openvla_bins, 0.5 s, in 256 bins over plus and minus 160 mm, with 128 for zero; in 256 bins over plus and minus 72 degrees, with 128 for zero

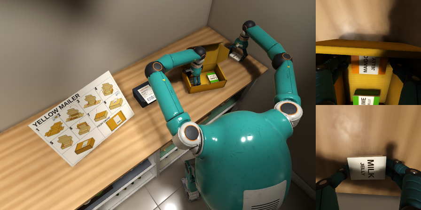R 548 -345 1344, 1 54 84, -69 -60 39, 75, tips 0 -49 146, 12 43 146, -12 42 144. L 222 -152 1218, 1 53 85, -23 -82 52, 99, tips 0 61 145, 12 -55 146, -12 -55 146. Base. Camera 976, 0 -53 -85

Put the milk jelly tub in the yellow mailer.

128 128 128 128 128 128 115 128 130 128 128 124 126 128 125 127 128 128 128 128 128 128 202 128 127 127 128 128 128 128 128 128 128 128 128
